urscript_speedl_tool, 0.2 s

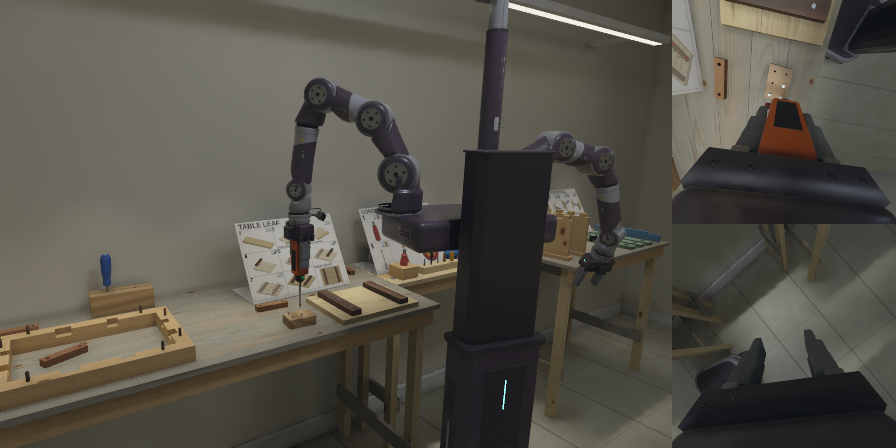R 920 517 1588, -4 88 47, 100 0 7, 55. L -103 387 1332, 1 100 1, 55 0 -83, 46. Base. Camera 1414, 0 20 98, 100 -2 0

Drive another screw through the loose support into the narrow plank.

speedl(in_tool([0.000, 0.000, 0.000, 0.00, 0.00, 0.00]), a=5) # right
rq_move(105) # right
speedl(in_tool([0.003, -0.001, 0.006, 0.00, 0.00, 0.00]), a=5) # left
rq_move(156) # left
set_base([0.000, 0.000, 0.00])
